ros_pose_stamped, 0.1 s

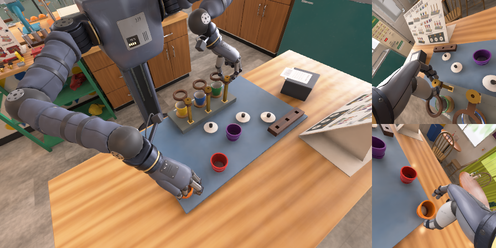R 685 -209 93, 0 0 -100, 86 50 0, 71, tips 15 4 124, 24 90 126, 6 90 125, -10 41 66, -21 39 60. L 490 170 168, 0 0 -100, -76 -65 0, 18, tips 16 -31 124, 24 -63 125, 6 -64 125, -10 -43 56, -22 -42 51. Base. Camera 860 -269 589, -54 32 -78, 61 78 -10
right_pose: {position: {x: 0.6847, y: -0.2091, z: 0.0933}, orientation: {x: -0.499, y: -0.867, z: 0.000, w: 0.000}}
right_gripper: {position: 0.0711}
right_thumb: {thumb_x: 0.0148, thumb_y: 0.0036, thumb_z: 0.1243}
right_index: {index_x: 0.0238, index_y: 0.0898, index_z: 0.1255}
right_middle: {middle_x: 0.0063, middle_y: 0.0896, middle_z: 0.1252}
right_ring: {ring_x: -0.0097, ring_y: 0.0405, ring_z: 0.0657}
right_little: {little_x: -0.0211, little_y: 0.0388, little_z: 0.0597}
left_pose: {position: {x: 0.4902, y: 0.1704, z: 0.1679}, orientation: {x: 0.907, y: -0.420, z: 0.000, w: 0.001}}
left_gripper: {position: 0.0177}
left_thumb: {thumb_x: 0.0156, thumb_y: -0.0308, thumb_z: 0.1237}
left_index: {index_x: 0.0242, index_y: -0.0628, index_z: 0.1249}
left_middle: {middle_x: 0.0063, middle_y: -0.0642, middle_z: 0.1248}
left_ring: {ring_x: -0.0099, ring_y: -0.0427, ring_z: 0.0561}
left_little: {little_x: -0.0219, little_y: -0.0417, little_z: 0.0508}
base: {forward: 0.0000, left: 0.0000, turn_left: 0.000}

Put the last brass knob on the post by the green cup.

right_pose: {position: {x: 0.6848, y: -0.2091, z: 0.0933}, orientation: {x: -0.499, y: -0.867, z: 0.001, w: 0.000}}
right_gripper: {position: 0.0707}
right_thumb: {thumb_x: 0.0149, thumb_y: 0.0041, thumb_z: 0.1242}
right_index: {index_x: 0.0237, index_y: 0.0900, index_z: 0.1255}
right_middle: {middle_x: 0.0062, middle_y: 0.0897, middle_z: 0.1248}
right_ring: {ring_x: -0.0097, ring_y: 0.0406, ring_z: 0.0653}
right_little: {little_x: -0.0213, little_y: 0.0392, little_z: 0.0594}
left_pose: {position: {x: 0.4907, y: 0.1705, z: 0.1666}, orientation: {x: 0.910, y: -0.414, z: 0.000, w: 0.001}}
left_gripper: {position: 0.0038}
left_thumb: {thumb_x: 0.0155, thumb_y: -0.0318, thumb_z: 0.1232}
left_index: {index_x: 0.0242, index_y: -0.0628, index_z: 0.1244}
left_middle: {middle_x: 0.0063, middle_y: -0.0637, middle_z: 0.1243}
left_ring: {ring_x: -0.0100, ring_y: -0.0426, ring_z: 0.0560}
left_little: {little_x: -0.0215, little_y: -0.0417, little_z: 0.0507}
base: {forward: 0.0002, left: 0.0000, turn_left: 0.000}
